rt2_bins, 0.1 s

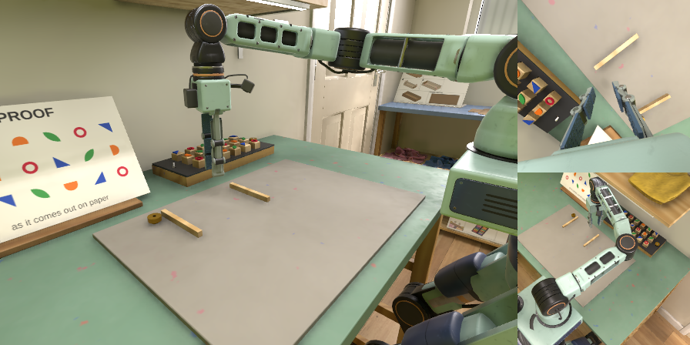R 531 270 80, 0 0 -100, -93 37 0, 41. Base. Camera 27 672 301, 63 -69 -36, -74 -67 0

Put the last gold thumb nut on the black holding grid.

0 124 137 123 128 127 135 178 128 128 128
